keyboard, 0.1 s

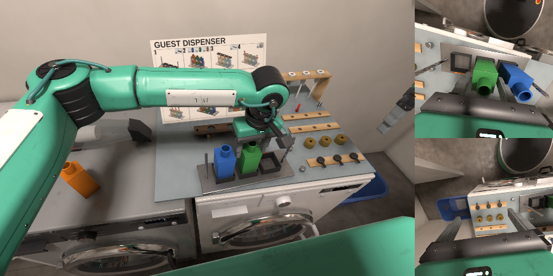R 464 324 318, 0 100 0, -98 0 -20, 110. L 120 442 331, 0 100 0, -98 0 -22, 62. Base. Camera 568, 0 76 65, 100 0 0

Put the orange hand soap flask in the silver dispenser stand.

L> a1 r20
